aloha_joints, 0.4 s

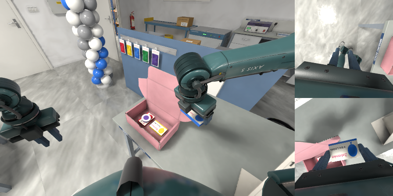R joints 114 41 -106 131 -88 102 -29, 352 -206 1056, 18 -40 -90, -90 -43 1, 87. L joints 82 77 -81 130 -90 93 -102, 333 300 992, -1 0 -100, 42 -91 -1, 28. Torso joints 424. Base. Head -6 42. Camera 112 -9 1358, 74 -8 -67, -11 -99 0
[1.423, 1.346, -1.406, 2.272, -1.575, 1.617, -1.781, 0.25, 1.996, 0.712, -1.842, 2.291, -1.531, 1.778, -0.510, 0.79, 0.424, 0.000, 0.000, 0.000, -0.106, 0.734]

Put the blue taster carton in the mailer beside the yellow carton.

[1.421, 1.346, -1.407, 2.271, -1.578, 1.613, -1.782, 0.25, 1.850, 0.478, -1.922, 2.119, -1.708, 1.660, -0.535, 0.73, 0.425, 0.000, 0.000, 0.000, -0.106, 0.734]
